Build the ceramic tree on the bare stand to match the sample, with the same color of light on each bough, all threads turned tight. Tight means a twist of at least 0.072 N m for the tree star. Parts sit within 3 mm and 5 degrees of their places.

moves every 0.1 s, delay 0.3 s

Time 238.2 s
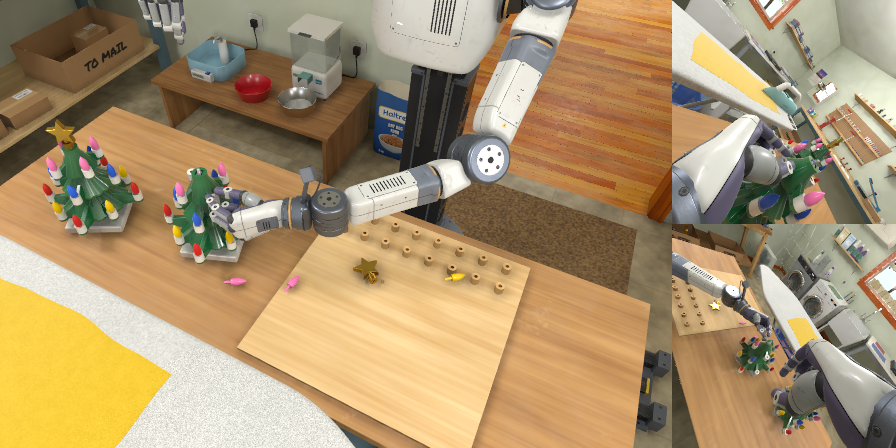C548 R427615476500600500512500401011t515529624i515566625m507544575r490540566l479539560e426607571 L444667417421501562561495579000t515464625i516442626m506457574r490460566l479460559e573662438

hold
hold
hold
hold
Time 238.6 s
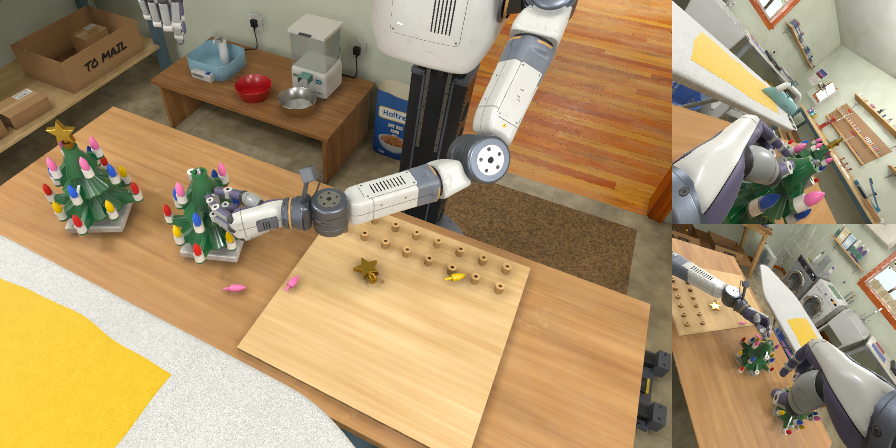C548 R427615476500600500512500401011t515529624i515566625m507544575r490540566l479539560e426607571 L444667417421501562561495579000t515464625i516442626m506457574r490460566l479461560e573662438

hold
L502499499
L508495494t500508500i499492499
L515491488499501500500
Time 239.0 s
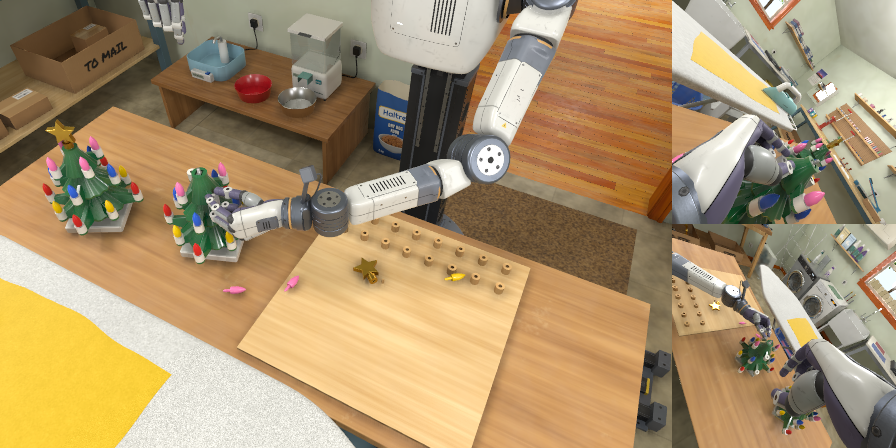C548 R427615476500600500512500401011t515529624i515566625m507544575r490540566l479539560e426607571 L444667417421501562561495579000t515464625i516442626m506457574r490460566l479461560e573662438

L516491487495503499500t500507500
L513494489490506499500
L510498492485509498500
L509501492482510498500
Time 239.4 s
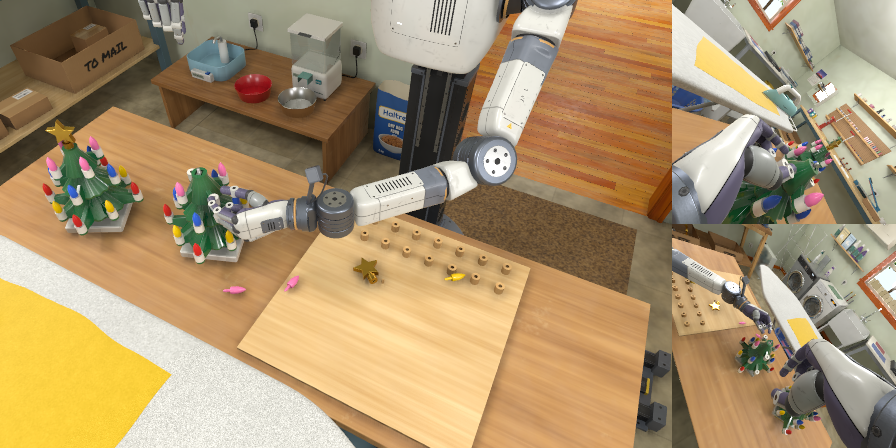C548 R427616476500600500512500401011t515529624i515566625m507544575r490540566l479539560e426607571 L448665414422502562562496578009t515470625i515436625m506456574r490460566l479461560e575662436

L510503491481510497500
L511505492481510498500
L512505492481511498500
L512507492482511498500
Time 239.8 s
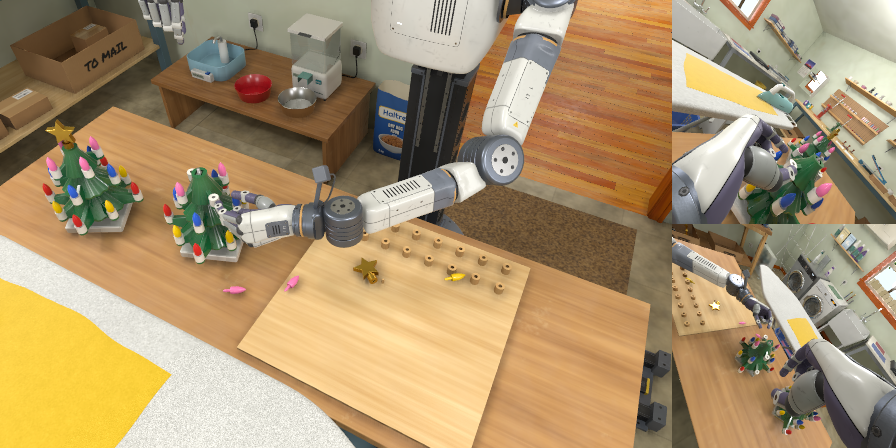C548 R427616476500600500512500401011t515529624i515566625m507544575r490540566l479539560e426607571 L452665411429517568570509571012t515472625i515435625m506456574r490460566l479461560e577659432

L511507492482510497500
L510509493482510497500
L511509493481510497500
L511509494481511498500
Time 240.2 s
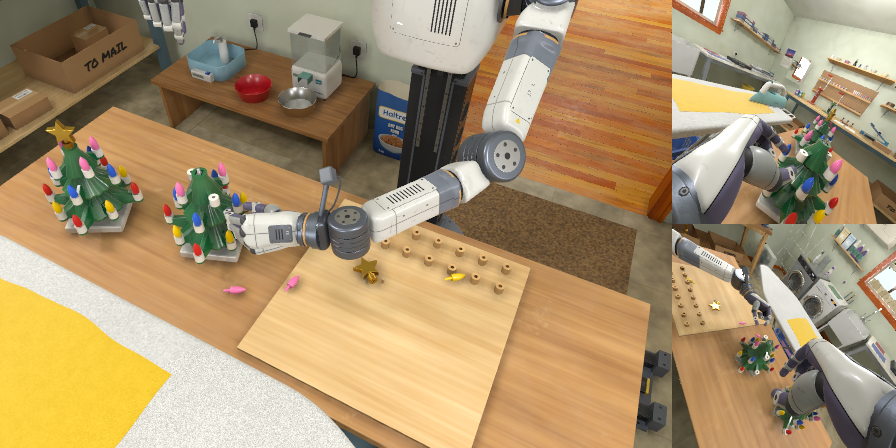C548 R427615476500600500512500401011t515529624i515566625m507544575r490540566l479539560e426607571 L457668408440536571580522556012t515472625i515435625m506456574r490460566l479461560e575654429

L511510494481511497500
L510510494482511497500
L510511494482510497500
L510510494482510498500
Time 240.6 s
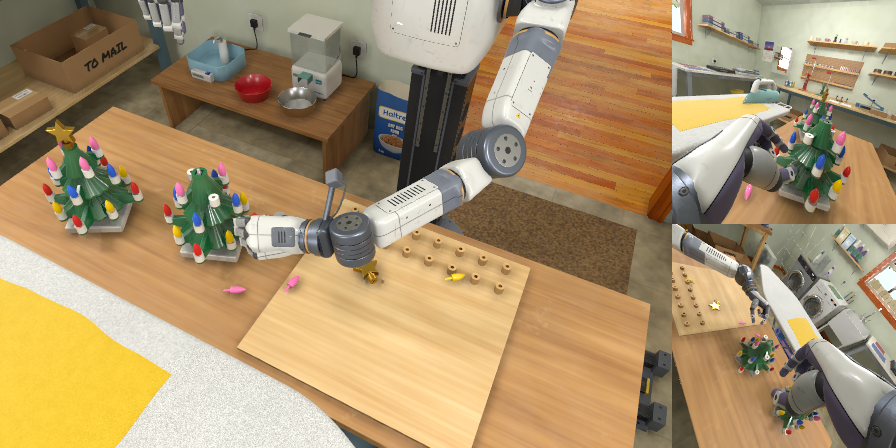C548 R427616476500600500512500401011t515529624i515566625m507544575r490540566l479539560e426607571 L462672405451555567587531538012t515472625i515435625m506456574r490460566l479461560e574649427

L511511495481510498500e501489493
L511511495481510498500
L511512495481510497500
L510512496482510497500
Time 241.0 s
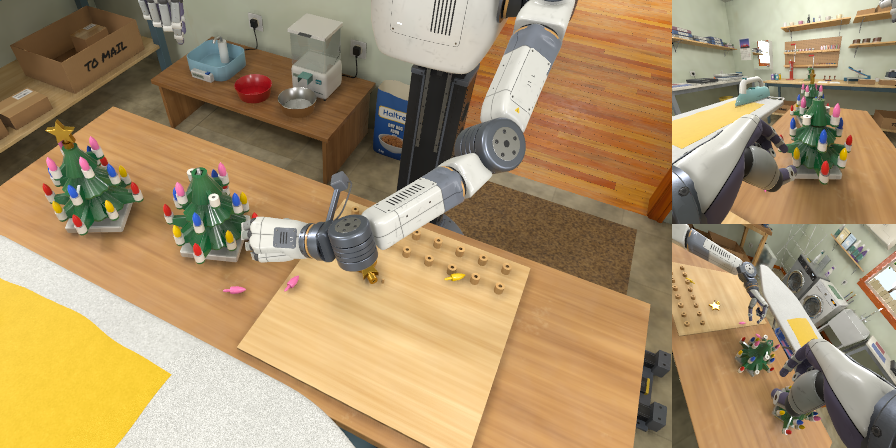C548 R427616476500600500512500401011t515529624i515566625m507544575r490540566l479539560e426607571 L466677402461572558592535518012t515472625i515435625m506456574r490460566l479461560e572645425

L509511496482510497500
L509512496482511498500
L509512496481511498500
L510514496481510497500
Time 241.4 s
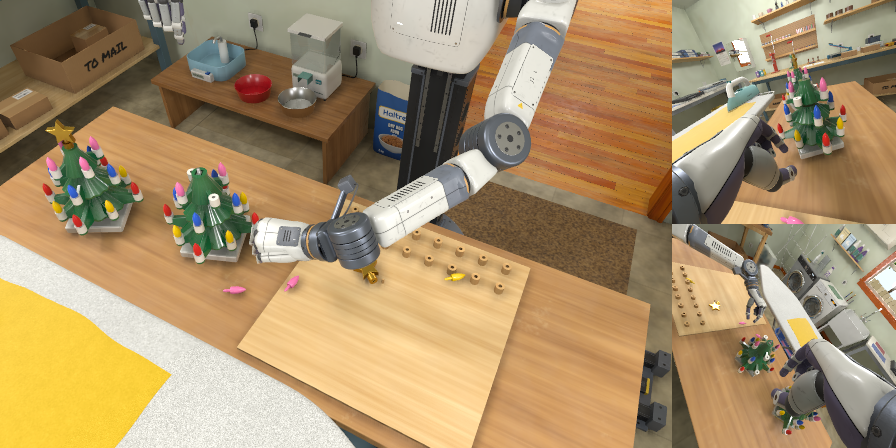C548 R427616476500600500512500401011t515529624i515566625m507544575r490540566l479539560e426607571 L470682400471586542594534496012t515472625i515435625m506456574r490460566l479461560e572642423

L509513497481510497500
L509513497482510498500
L508513498482511498500
L509514498482510497500
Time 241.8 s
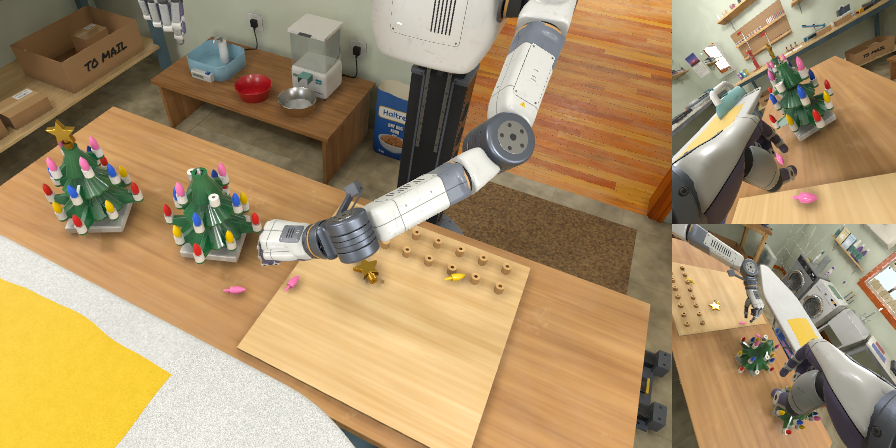C548 R427616476500600500512500401011t515529624i515566625m507544575r490540566l479539560e426607571 L474687398478595523593527476012t515472625i515435625m506456574r490460566l479461560e574641422

L507514498481510497500
L506514498482510498500
L505514500483510498500
L504513500484509498500
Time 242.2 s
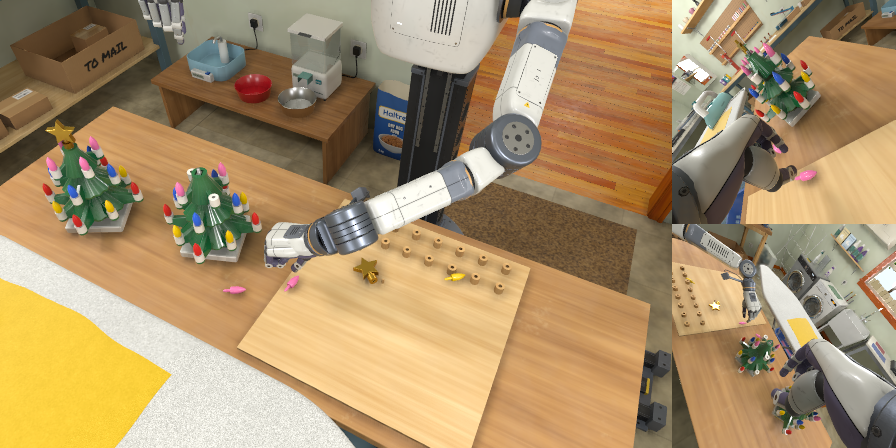C548 R427616476500600500512500401011t515529624i515566625m507544575r490540566l479539560e426607571 L478693396483599502589516458012t515472625i515435625m506456574r490460566l479461560e576641421

L503514501488506498500e504500498
L501513501493504499500
L500509500
hold
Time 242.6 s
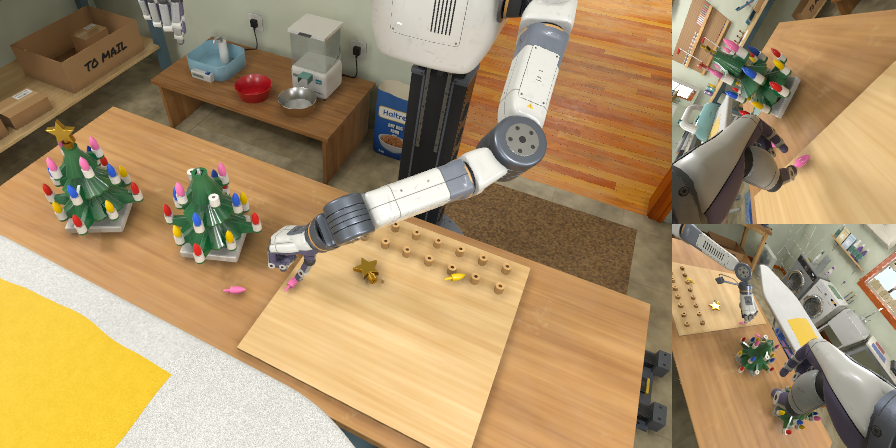C548 R427616476500600500512500401011t515529624i515566625m507544575r490540566l479539560e426607571 L480698395485597482583502445012t515472625i515435625m506456574r490460566l479461560e579642420

hold
hold
L499505501
L499510501501500500500
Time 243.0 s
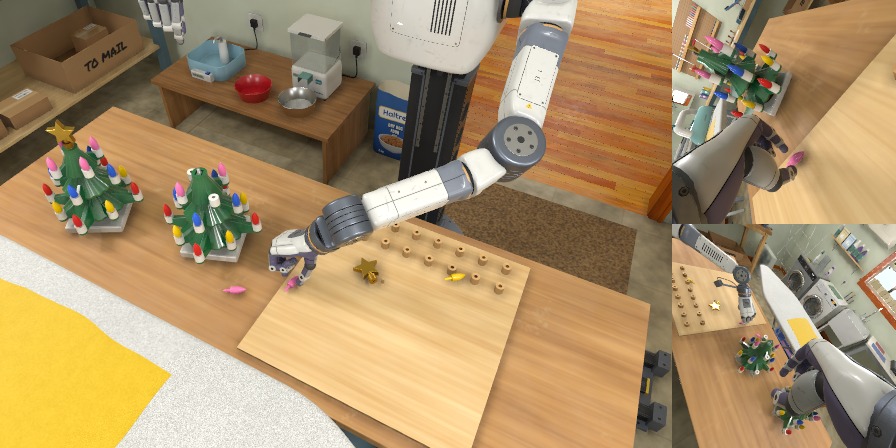C548 R427616476500600500512500401011t515529624i515566625m507544575r490540566l479539560e426607571 L480701395485596478582500443012t515472625i515435625m506456574r490460566l479461560e579642420

L499513501
L500512499
L500508500
hold
hold
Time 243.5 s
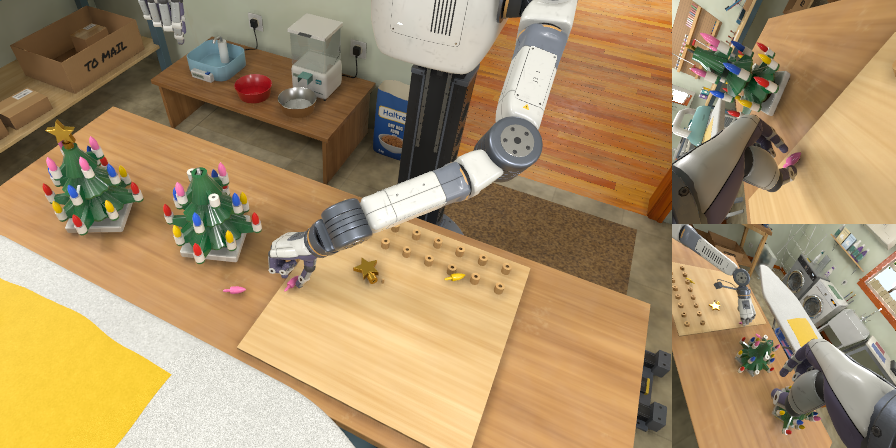C548 R427616476500600500512500401011t515529624i515566625m507544575r490540566l479539560e426607571 L479704395485597479582500443012t515472625i515435625m506456574r490460566l479461560e578643421

L500501500
hold
L500501499t501494500i501504501
hold
L499501499i500502500
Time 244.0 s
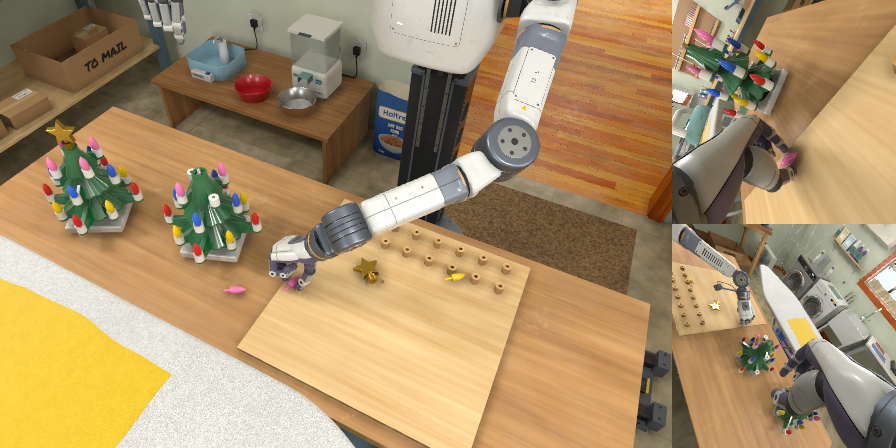C548 R427615476500600500512500401011t515529624i515566625m507544575r490540566l479539560e426607571 L479706395485597479582500443012t514472625i515435625m506456574r490460566l479461560e577644422

Lt501494498i501507497m500500499r500500499l500500499
Lm500500498r500500498l500499498
Lt500494498i501508498m500500497
L500495499t500493498r500500498l500499498
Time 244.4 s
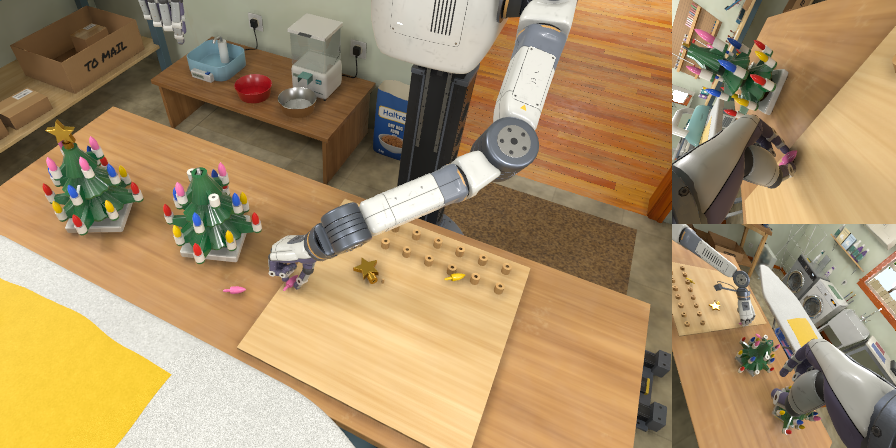C548 R427615476500600500512500401011t515529624i515566625m507544575r490540566l479539560e426607571 L479705395485597479582500443006t515467625i515437626m506456574r490460566l479461560e577644422

L500485500t501492498i501507498m500500498r500499498l500500498
L499477500503498501500t501491497i501508497m500500498r500499498l500500498
L498478500509494501500t501490497i501510497m500500497r500500497l500500498
L496481500514491501500t501489497i501510497m500500497r500500497l501499498
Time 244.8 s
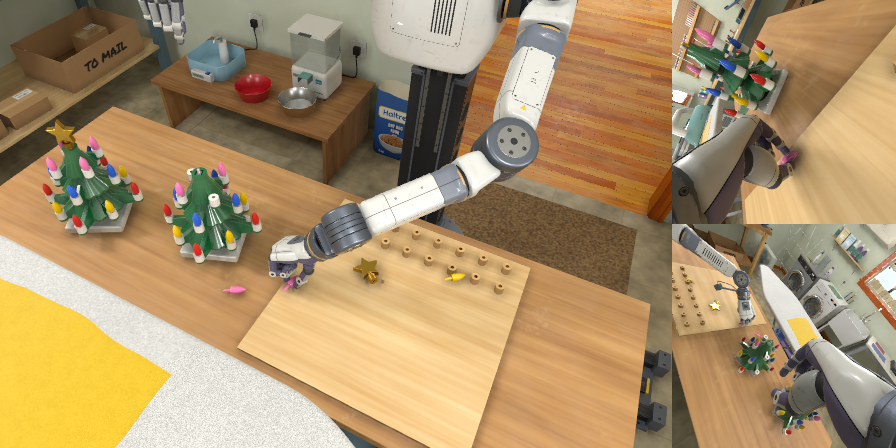C548 R427616476500600500512500401011t515529624i515566625m507544575r490540566l479539560e426607571 L479705395485597479582500443002t515465624i516440625m506456571r490460564l479460557e577644422

L493482501517490501500i502511497m500500497l501499498
L490481503518490501500i502510497m500500497r500500497l500499498
L488480505518489501500t501491497i501509497m500500497r500499497l500500498
L488480506518489501500t501492497i501508497m500500497l500500498
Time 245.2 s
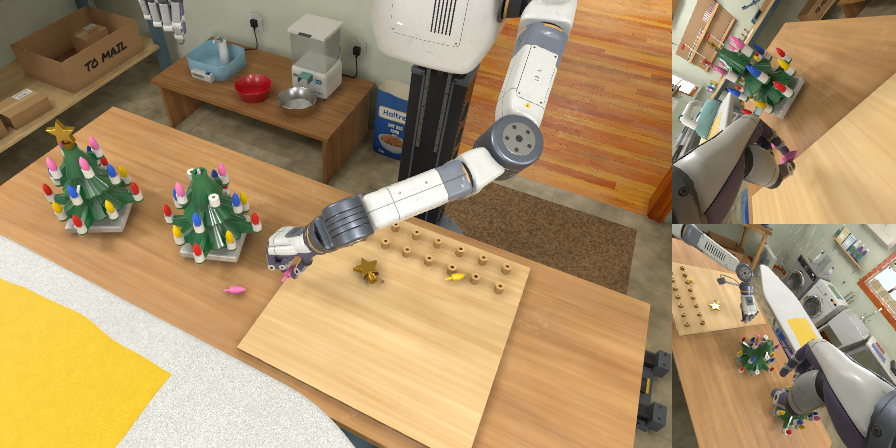C548 R427615476500600500512500401011t515529624i515566625m507544575r490540566l479539560e426607571 L478697395485598490586508450002t515465624i516440625m506456568r490459560l479460555e577642420

L488480506518489501500t501493498i501507498r499499498l500499498
L487481506518489501500t501493498i501506498m500499498r499499498
L486481506518488501500i501507498
L486481507518489502500r500499499e493495501
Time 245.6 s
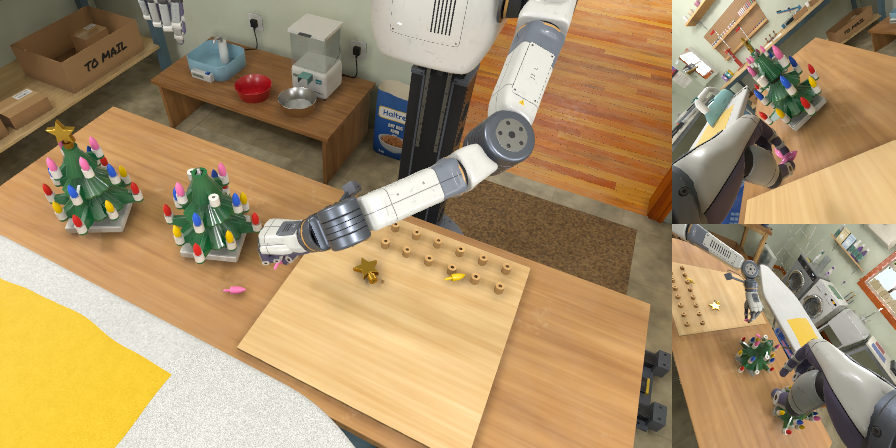C548 R427616476500600500512500401011t515529624i515566625m507544575r490540566l479539560e426607571 L474689398484598512592519466002t515465624i516440625m506456564r490458557l479459552e573640421

L486481506518489502500
L486482506518489502500
L486483507518489501500
L486483508518489501500
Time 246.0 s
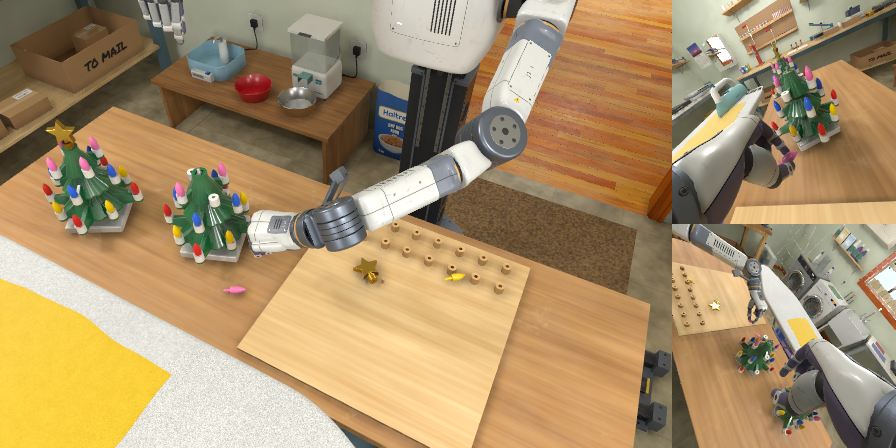C548 R427615476500600500512500401011t515529624i515566625m507544575r490540566l479539560e426607571 L468681401479592532595527486003t515465624i516440625m506455563r490457556l478458551e570638422

L486482508518489501500
L486483508518488501500
L485483508518489502500
L485484508518489502500
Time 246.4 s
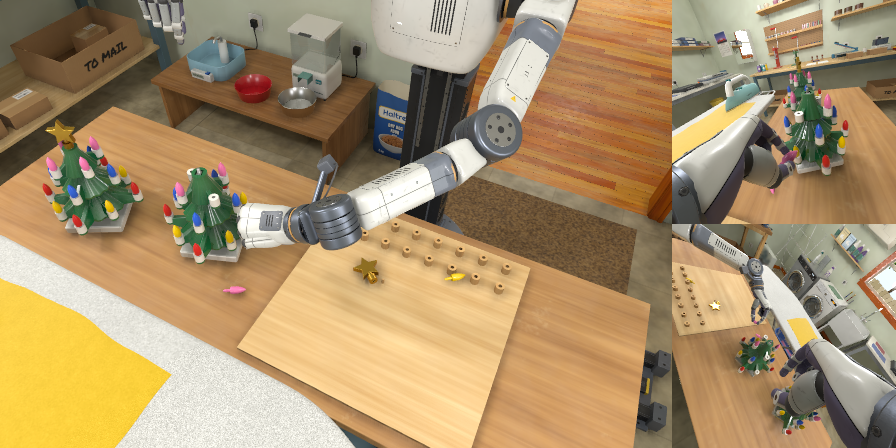C548 R427616476500600500512500401011t515529624i515566625m507544575r490540566l479539560e426607571 L463674405471582550595529507003t515465624i516440625m506455563r490457556l478458551e568638423

L485484509519489502500
L485485510518489501500
L486485509518489501500
L486486509518489501500
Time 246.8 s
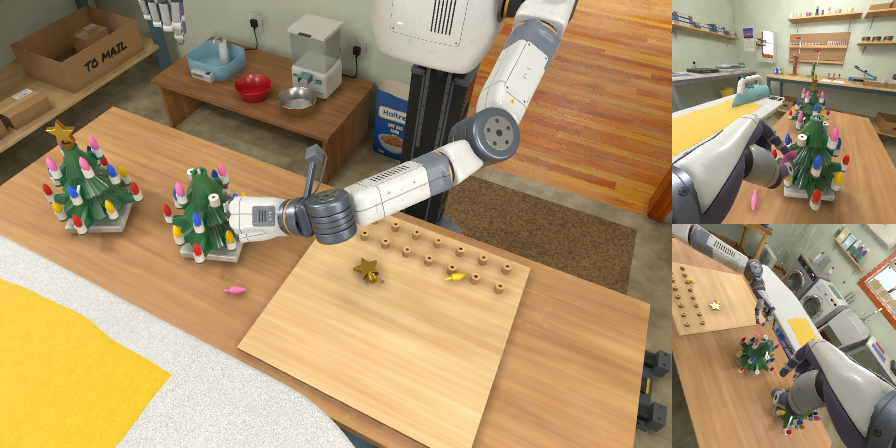C548 R427616476500600500512500401011t515529624i515566625m507544575r490540566l479539560e426607571 L457667408462568563592527528003t515465624i516440625m506455563r490457556l478458551e567640425

L486487509519488501500
L485489510518488502500e503508501
L486491510518489502500
L488495509517489501500
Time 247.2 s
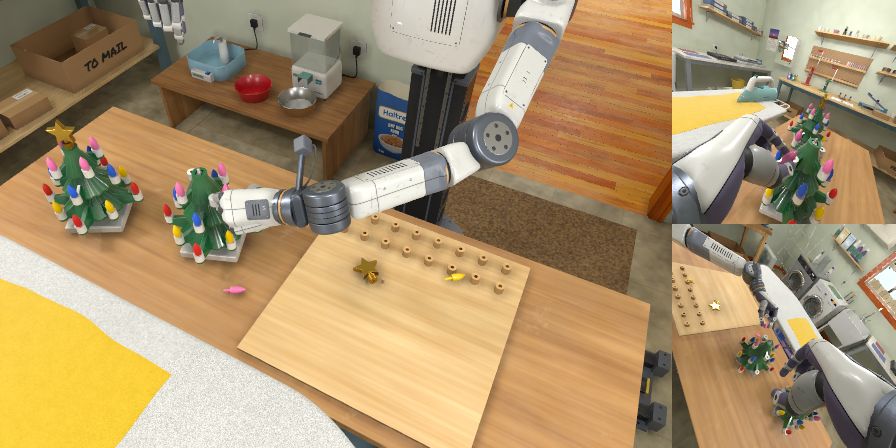C548 R427615476500600500512500401011t515529624i515566625m507544575r490540566l479539560e426607571 L451661412451550571587519547003t515465624i516440625m506455563r490457556l478458551e568643426

L490500507517490501500
L493506504513492501500
L497513502508495501500
L499512501
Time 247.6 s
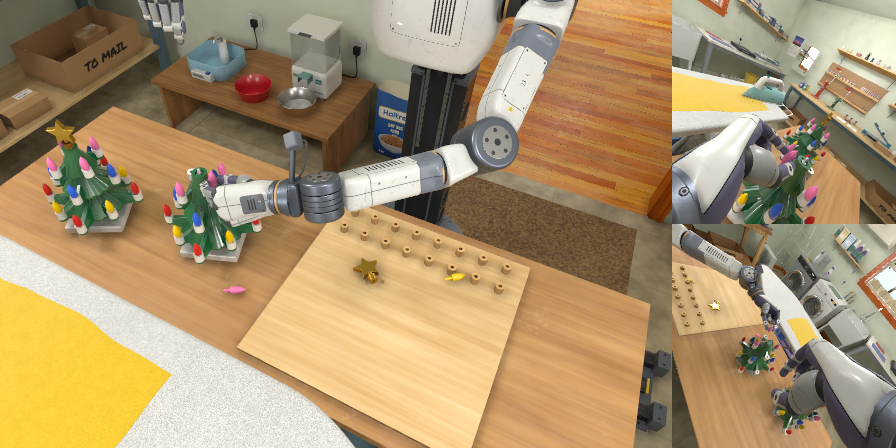C548 R427616476500600500512500401011t515529624i515566625m507544575r490540566l479539560e426607571 L445657416439533573578507562003t515465624i516440625m506455563r490457556l478458551e569646427

hold
hold
L500500500
hold
